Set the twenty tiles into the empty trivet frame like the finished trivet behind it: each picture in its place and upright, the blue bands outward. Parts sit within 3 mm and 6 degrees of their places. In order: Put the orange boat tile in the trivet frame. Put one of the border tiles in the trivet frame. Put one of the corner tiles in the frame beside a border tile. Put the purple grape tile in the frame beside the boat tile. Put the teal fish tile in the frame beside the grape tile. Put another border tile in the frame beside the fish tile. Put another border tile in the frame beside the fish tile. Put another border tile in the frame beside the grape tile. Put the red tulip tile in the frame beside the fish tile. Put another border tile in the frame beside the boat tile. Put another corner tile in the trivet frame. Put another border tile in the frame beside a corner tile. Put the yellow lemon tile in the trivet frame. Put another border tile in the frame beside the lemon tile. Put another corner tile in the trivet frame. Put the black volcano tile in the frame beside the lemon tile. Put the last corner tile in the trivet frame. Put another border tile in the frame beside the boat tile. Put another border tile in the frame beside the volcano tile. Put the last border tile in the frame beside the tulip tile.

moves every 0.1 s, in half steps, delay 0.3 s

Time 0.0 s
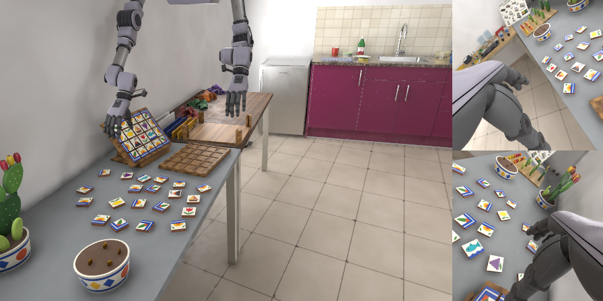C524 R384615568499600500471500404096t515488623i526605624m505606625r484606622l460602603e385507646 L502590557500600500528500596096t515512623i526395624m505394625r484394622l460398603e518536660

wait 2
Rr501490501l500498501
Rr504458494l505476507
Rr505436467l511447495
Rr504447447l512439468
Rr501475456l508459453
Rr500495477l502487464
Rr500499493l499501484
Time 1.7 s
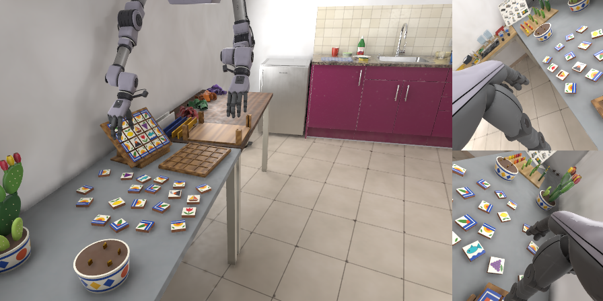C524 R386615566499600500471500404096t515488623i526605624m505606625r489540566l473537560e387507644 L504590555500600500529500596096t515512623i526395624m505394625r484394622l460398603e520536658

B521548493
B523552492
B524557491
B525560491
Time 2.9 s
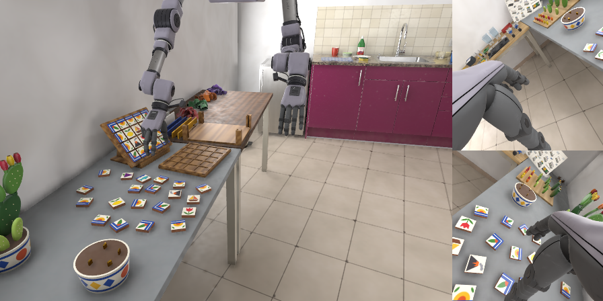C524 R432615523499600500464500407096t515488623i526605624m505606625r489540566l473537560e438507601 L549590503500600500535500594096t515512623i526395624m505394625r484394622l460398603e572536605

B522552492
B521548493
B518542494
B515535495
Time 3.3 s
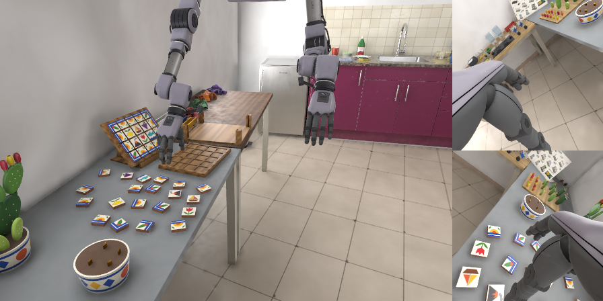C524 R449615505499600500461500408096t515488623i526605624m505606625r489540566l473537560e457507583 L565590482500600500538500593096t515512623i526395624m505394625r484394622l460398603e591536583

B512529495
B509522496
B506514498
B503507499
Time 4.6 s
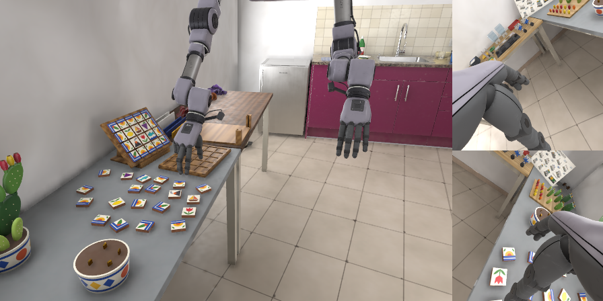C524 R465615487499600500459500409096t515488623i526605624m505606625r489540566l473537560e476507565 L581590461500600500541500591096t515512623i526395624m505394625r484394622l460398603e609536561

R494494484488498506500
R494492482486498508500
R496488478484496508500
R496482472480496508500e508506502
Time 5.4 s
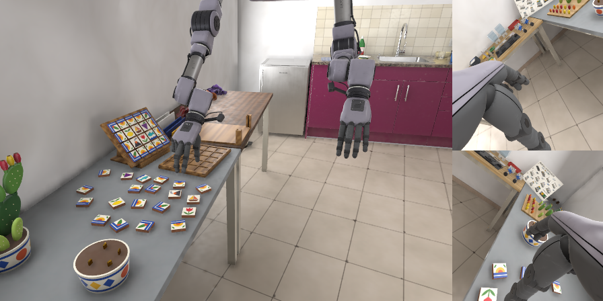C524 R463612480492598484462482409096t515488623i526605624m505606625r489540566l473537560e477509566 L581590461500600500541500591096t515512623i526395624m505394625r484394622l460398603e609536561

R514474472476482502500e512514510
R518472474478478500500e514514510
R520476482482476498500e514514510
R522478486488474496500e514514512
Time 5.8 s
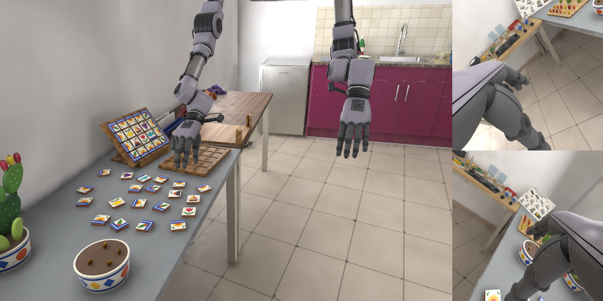C524 R464607473491593465472464411096t515488623i526605624m505606625r489540566l473537560e480512568 L581590461500600500541500591096t515512623i526395624m505394625r484394622l460398603e609536561

R524482494492472496500e516516512
R522484498498474496500e516516514
R518490506504476496500
R514494512510478496500
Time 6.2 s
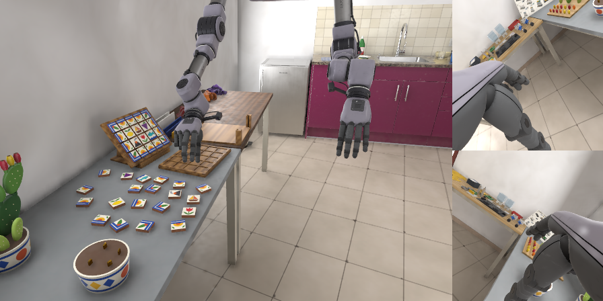C524 R469601468500588452487452413096t515488623i526605624m505606625r489540566l473537560e482515570 L581590461500600500541500591096t515512623i526395624m505394625r484394622l460398603e609536561

R506498518516482498500
R500498522520486500500
R492498524522490502500
R486500526524494504500
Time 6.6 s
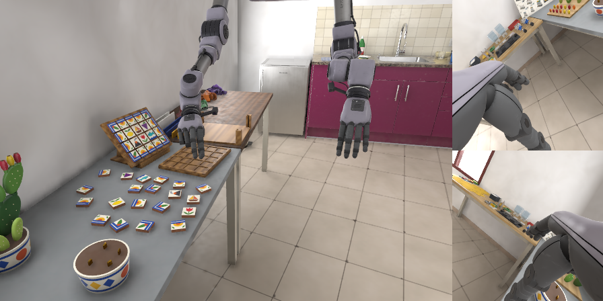C524 R473599469512589455503454411096t515488623i526605624m505606625r489540566l473537560e486518573 L581590461500600500541500591096t515512623i526395624m505394625r484394622l460398603e609536561

R480498528526500506500
R476496528524504506500
R472494526524508508500
R470494524522510508500
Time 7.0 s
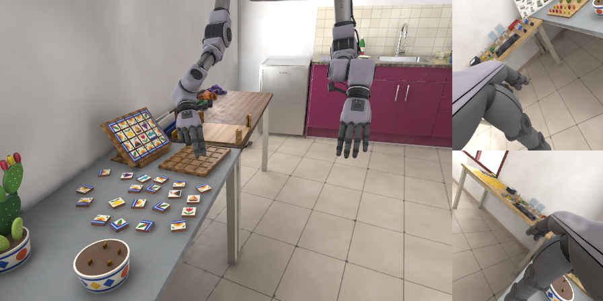C524 R472598475514595471511470405096t515488623i526605624m505606625r489540566l473537560e489521576 L581590461500600500541500591096t515512623i526395624m505394625r484394622l460398603e610536561

R472492522518510508500
R474492520516512508500
R476490518514512508500
R480492514510510508500
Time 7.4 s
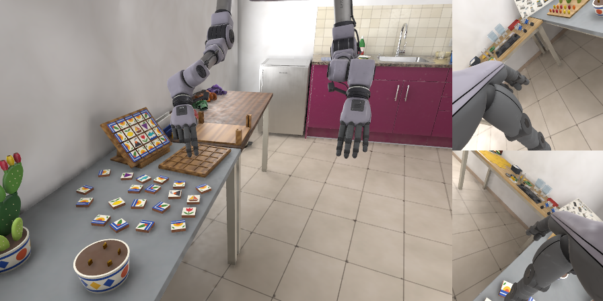C524 R466597481508599488507487401096t515488623i526605624m505606625r489540566l473537560e491523578 L581590461500600500541500591096t515512623i526395624m505394625r484394622l460398603e610536561

R484494510508508506500
R490494506506506504500
R496496504
hold
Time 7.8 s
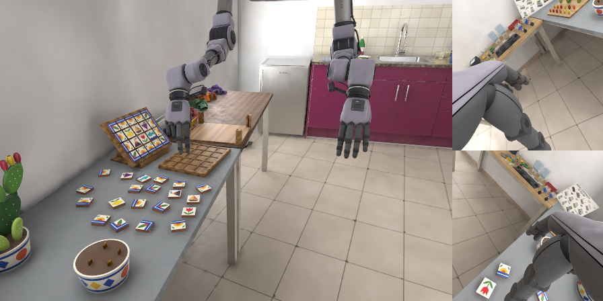C524 R460596486502600497499498400096t515488623i526605624m505606625r489540566l473537560e493524579 L581590461500600500541500591096t515512623i526395624m505394625r484394622l460398603e610536561

hold
hold
L500502500
R500508500e500506500 L500508500e500508500
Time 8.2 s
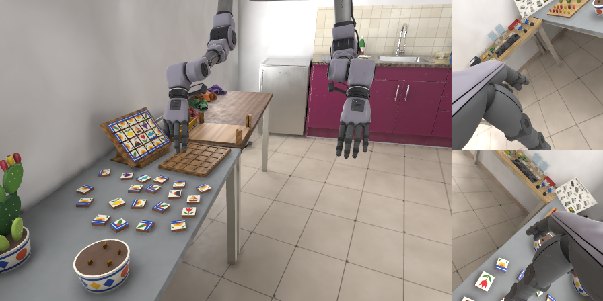C524 R459595487500600500496500400096t515488623i526605624m505606625r489540566l473537560e493524580 L581590461500600500541500591096t515512623i526395624m505394625r484394622l460398603e610536561

R500518500e500518500 L500516500e500518500
R500528500e500528500 L500526500e500530500
R500536500e500536500 L500536500e500536500
R500544500e498540498 L500546500e500540500
R500552500e496538496 L500552500e498542500
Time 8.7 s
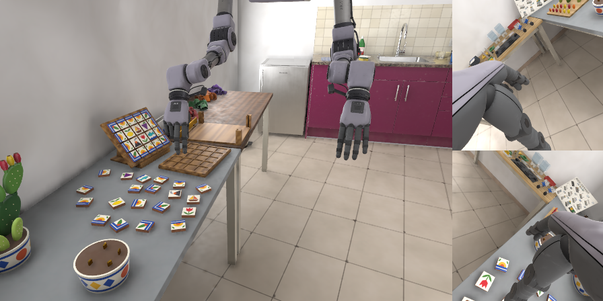C524 R459597487500600500496500400096t515488623i526605624m505606625r489540566l473537560e493526579 L581592461500600500541500591096t515512623i526395624m505394625r484394622l460398603e609538561

R498546498e498538498 L500546500e498540500
R500542500e500540500 L500542500e500540500
R500540500e502542502 L500540500e500542500
R500540500e502542502 L500540500e500542500
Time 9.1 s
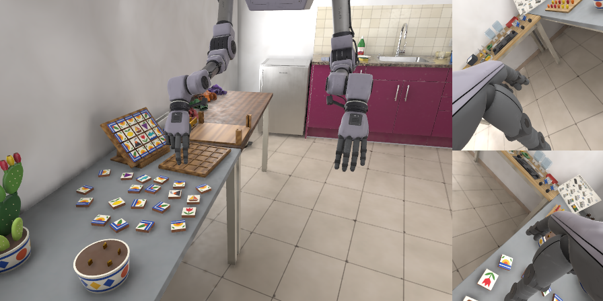C524 R459607487500600500496500400096t515488623i526605624m505606625r489540566l473537560e493534579 L581602461500600500541500591096t515512623i526395624m505394625r484394622l460398603e609546561

R500540500e500544500 L500540500e500542500
R500542500e500542500 L500542500e500540500
R500542500e500542500 L500540500e500540500
R500542500e500542500 L500542500e500542500
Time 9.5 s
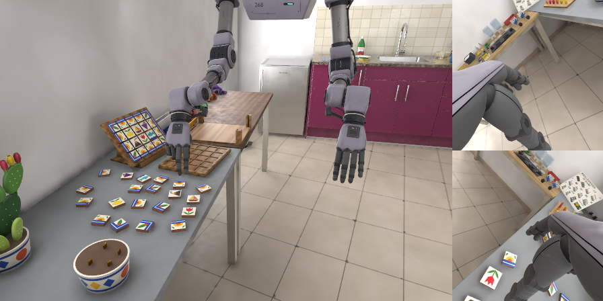C524 R459616487500600500496500400096t515488623i526605624m505606625r489540566l473537560e493543579 L581611461500600500541500591096t515512623i526395624m505394625r484394622l460398603e609555561

R500540500e500540500 L500540500e500540500
R500538500e502540502 L500538500e500540500
R500538500e502542500 L500540500e500540500
R500540500e502542500 L500540500e500540500
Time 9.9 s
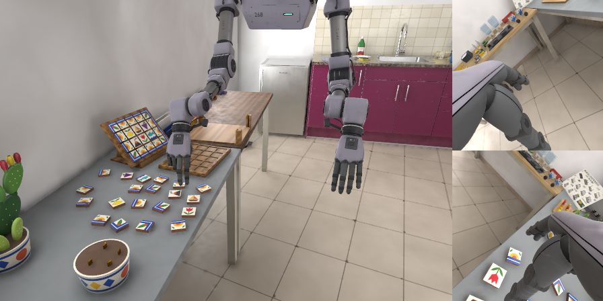C524 R459625487500600500496500400096t515488623i526605624m505606625r489540566l473537560e493552579 L581620461500600500541500591096t515512623i526395624m505394625r484394622l460398603e609565561

R502544500e500542500 L500542500e500542500
R500542500e500540500 L500542500e500540500
R500540500e500540500 L500542500e500540500
R500536500e500540500 L500538500e500540500
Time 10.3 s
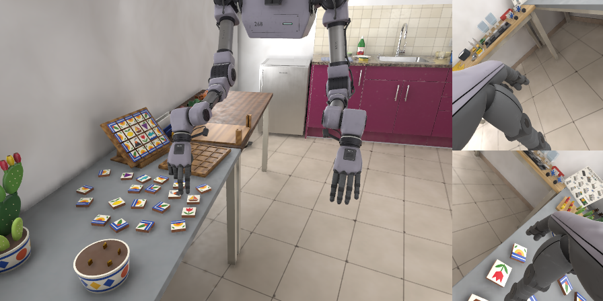C524 R459634487500600500496500400096t515488623i526605624m505606625r489540566l473537560e493561579 L581629461500600500541500591096t515512623i526395624m505394625r484394622l460398603e609574561

R500538500e502540500 L500536500e500540500
R500538500e500542502 L500536500e502540500
R500532500e502544502 L500532500e502540500
R500522500e504534504 L500522500e502532500
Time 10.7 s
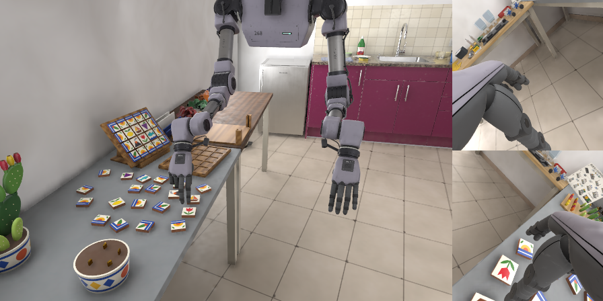C524 R459643487500600500496500400096t515488623i526605624m505606625r489540566l473537560e493570579 L581638461500600500541500591096t515512623i526395624m505394625r484394622l460398603e609583561

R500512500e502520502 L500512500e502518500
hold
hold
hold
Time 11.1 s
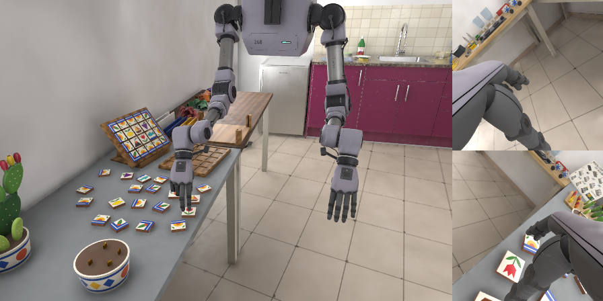C524 R459650487500600500496500400096t515488623i526605624m505606625r489540566l473537560e493579579 L581645461500600500541500591096t515512623i526395624m505394625r484394622l460398603e609591561

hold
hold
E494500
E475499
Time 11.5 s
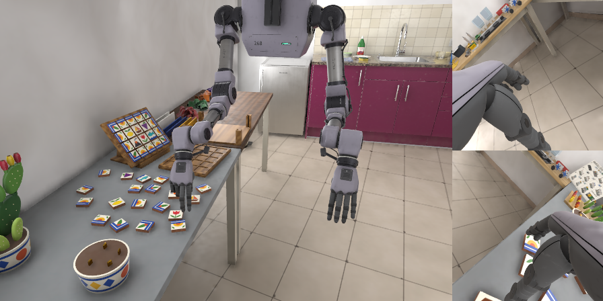C524 R459650487500600500496500400096t515488623i526605624m505606625r489540566l473537560e493580580 L581645461500600500541500591096t515512623i526395624m505394625r484394622l460398603e610592561

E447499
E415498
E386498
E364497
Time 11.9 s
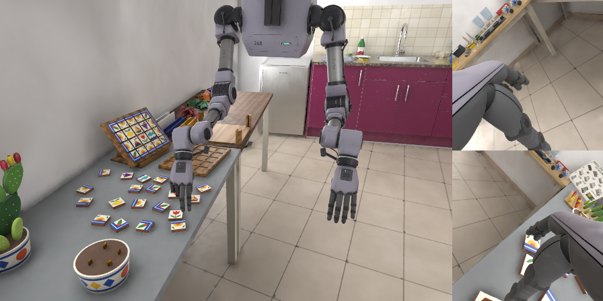C524 R459650487500600500496500400096t515488623i526605624m505606625r489540566l473537560e493580580 L581645461500600500541500591096t515512623i526395624m505394625r484394622l460398603e609592561

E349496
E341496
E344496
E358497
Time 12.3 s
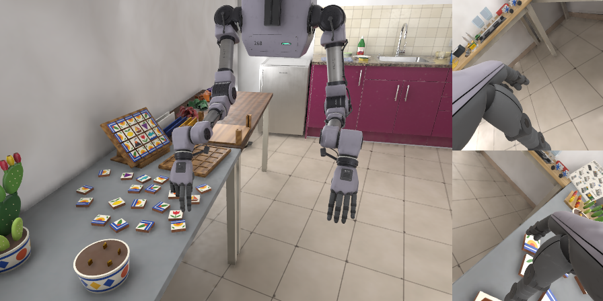C524 R459650487500600500496500400096t515488623i526605624m505606625r489540566l473537560e493580580 L581645461500600500541500591096t515512623i526395624m505394625r484394622l460398603e609592561

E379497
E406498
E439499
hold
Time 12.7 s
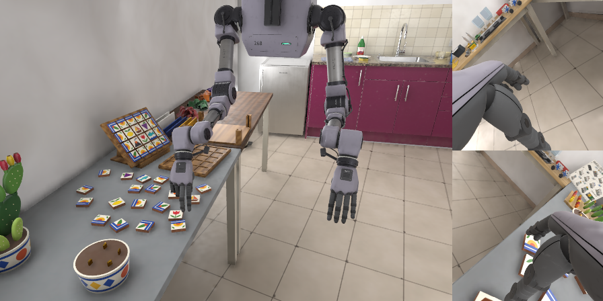C524 R459650487500600500496500400096t515488623i526605624m505606625r489540566l473537560e493580580 L581645461500600500541500591096t515512623i526395624m505394625r484394622l460398603e609592561

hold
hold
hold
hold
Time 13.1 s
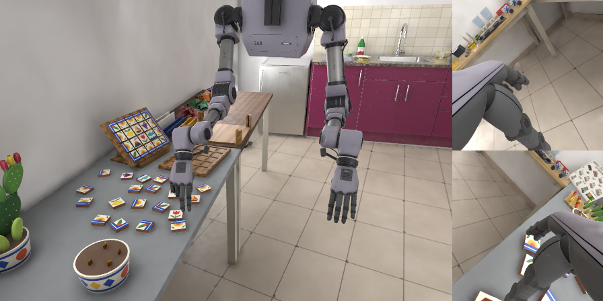C524 R459650487500600500496500400096t515488623i526605624m505606625r489540566l473537560e493580580 L581645461500600500541500591096t515512623i526395624m505394625r484394622l460398603e609592561

hold
R498496500
R482476504500502500500t500503501i500497501m500496500
R463452509500504500500t500507501i499493501m500493500
R455442510500504500500t500510501i499490501m500490500
R459446509500504500500t500511501i499489500m500489500 L500500500
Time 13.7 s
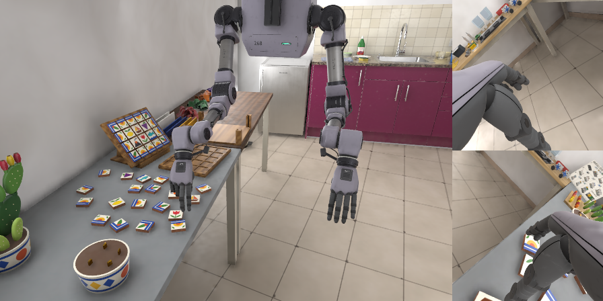C524 R459649487500600500496500400096t515488623i526605624m505606625r489540566l473537560e493580580 L581645461500600500541500591096t515512623i526395624m505394625r484394622l460398603e609592561

R475466506t500511500i499490500m500489500
Rt500504500i500499500m500498500
Rt500517500i500493500m500492499r500500498l500501498
Rt500501500i500499500m500498500r500500499l500501500
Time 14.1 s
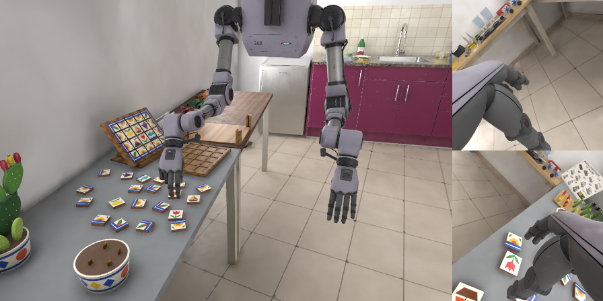C524 R450638489500600500493500400080t515499625i525593626m505595625r489540566l473537560e490581582 L581645461500600500541500591096t515512623i526395624m505394625r484394622l460398603e609592561

R498500500t500502500i500497500m500496500
R502504504i500499500r500500501l500500501
R519526532500498500500
R543552566500494500500
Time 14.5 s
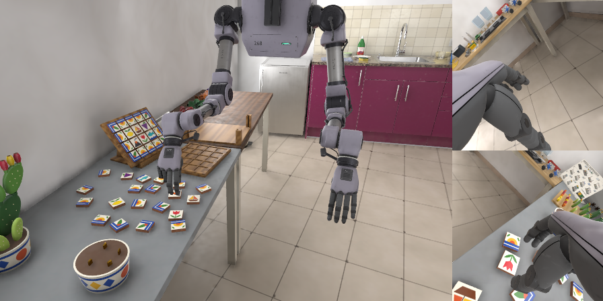C524 R449637489500600500493500400064t515509625i524588626m505588625r489540565l473538559e489581582 L581645461500600500541500591096t515512623i526395624m505394625r484394622l460398603e610592561

R555568585500490500500
R553568583500490500500
R532540549
R511512515
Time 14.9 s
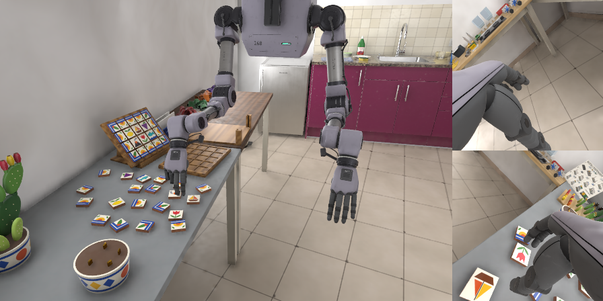C524 R455645498500600500496500400065t515507625i524587626m505588625r489540566l473538560e493585589 L581645461500600500541500591096t515512623i526395624m505394625r484394622l460398603e610592561

hold
R498500500
hold
hold
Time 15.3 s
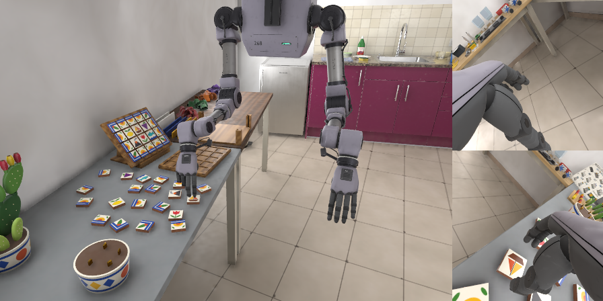C524 R461652507500600500500500400065t515507625i524587626m505587625r489540566l473538560e500590600 L581645461500600500541500591096t515512623i526395624m505394625r484394622l460398603e610592561

hold
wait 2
R500530500500498500500t500502500i500498500m500497500
R500556500t500504500i500499500m500498500
R500550502t501517499i499493500m500492499r500500498l500500498
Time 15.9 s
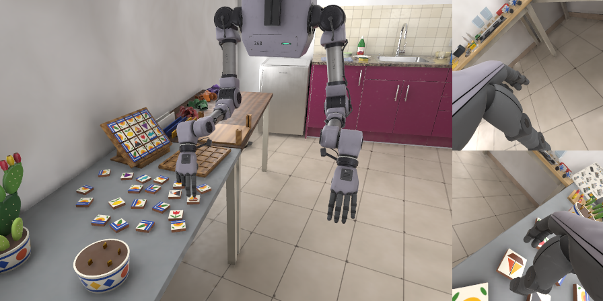C524 R461652507500600500500500400065t515507625i524587626m505587625r489540566l473538560e499590600 L581645461500600500541500591096t515512623i526395624m505394625r484394622l460398603e610592561

R502532502500500500500t500501500i500499500m500498500r500500501l500499500
R500516500t500508499i500495499m500495499r500500499l500500499
R500508498t499492500i500502500m500502501r500500501l500500501
R500504498
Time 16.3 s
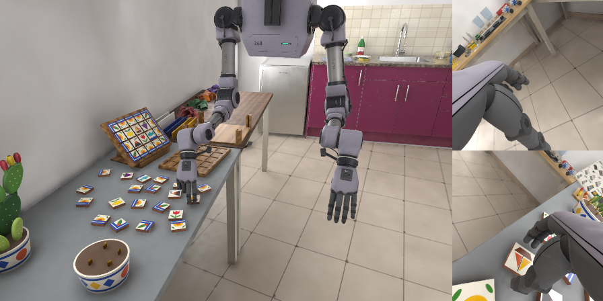C524 R461661508500600500500500400058t515512625i524585626m505584625r489540566l473538559e498589598 L581645461500600500541500591096t515512623i526395624m505394625r484394622l460398603e610592561

hold
Rt500496500m500502500
Rt500499500m500502500
R502502502t500503500i500499500m500499500
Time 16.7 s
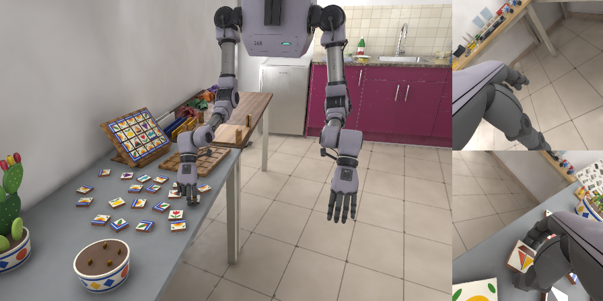C524 R461663507500600500500500400055t515512624i524583626m505582625r489540566l473538559e497589597 L581645461500600500541500591096t515512623i526395624m505394625r484394622l460398603e610592561

Rt500507500i500495500m500494500
R502500502t500510500i499492500m500490500
Rt500511500i499489500m500488500
Rt500510500i499489500m500493500
Rt501504499i500499499m500499499r500500499
